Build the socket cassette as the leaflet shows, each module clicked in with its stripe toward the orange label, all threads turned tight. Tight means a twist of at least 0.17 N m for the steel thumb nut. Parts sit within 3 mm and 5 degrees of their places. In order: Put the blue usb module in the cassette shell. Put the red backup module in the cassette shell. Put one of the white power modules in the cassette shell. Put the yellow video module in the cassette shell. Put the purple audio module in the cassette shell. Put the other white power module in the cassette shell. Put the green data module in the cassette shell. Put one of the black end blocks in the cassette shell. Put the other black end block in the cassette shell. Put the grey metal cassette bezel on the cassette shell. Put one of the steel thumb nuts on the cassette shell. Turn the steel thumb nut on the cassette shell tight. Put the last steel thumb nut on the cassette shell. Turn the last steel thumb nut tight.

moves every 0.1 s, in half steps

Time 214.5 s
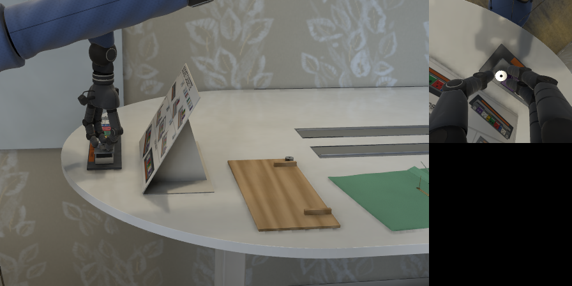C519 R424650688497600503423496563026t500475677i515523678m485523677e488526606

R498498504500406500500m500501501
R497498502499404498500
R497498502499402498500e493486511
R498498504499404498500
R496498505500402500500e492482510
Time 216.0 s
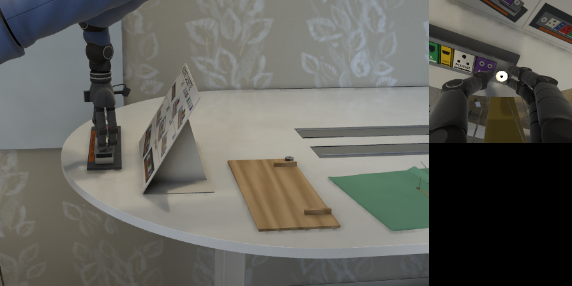C519 R423650689501600498546498411027t500475677i515524678m485524678e480511617

R493498500500402500500
R496498500500404500500
R497498499501404502500e496488493
R497498499501404502500
R497498499500402500500
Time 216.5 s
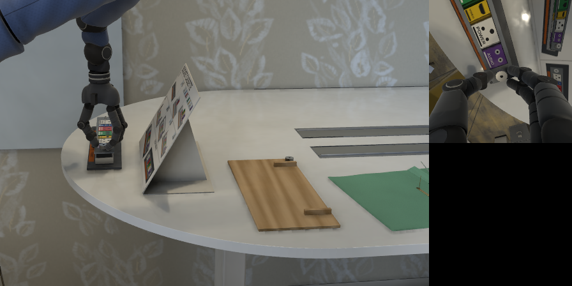C519 R423650689502600500598498481027t500475677i515524678m485524678e478507617

R496500500500404500500e497492495
R496500500500410500500
R497500499500420500500
R499500498500442500500
R497498499498472501500
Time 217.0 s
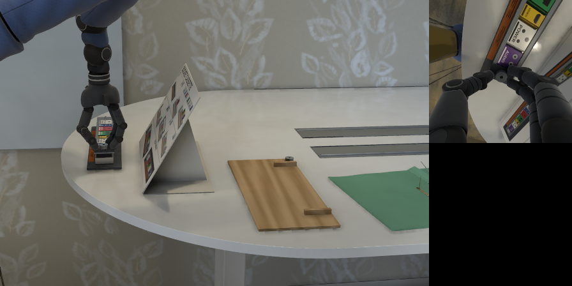C519 R423650688502600501584498554027t500475677i515524678m485524678e477505616

hold
R497498502500500500500
hold
hold
R497498502500502500500t500505500i500496501m500494500
R497498502500506500500e501498497
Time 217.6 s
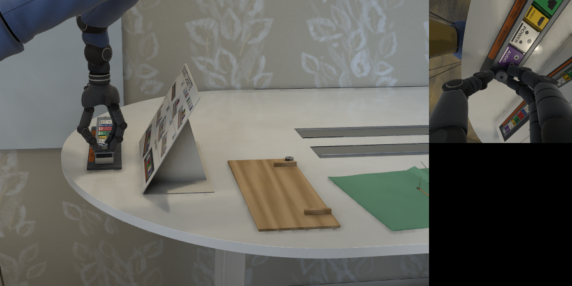C519 R423650688501600501583499556025t500476677i515523678m485523679e477505616

R497498502500512500500t500505500i500495500m500494500
R496498500500520500500t500503499i500497499m500497499
R497498502500540500500t500508497i500495498m500494498
R497498502500564500500i500495498m500494497
R497498502500582500500t500505498i500497499m500495498e507512496
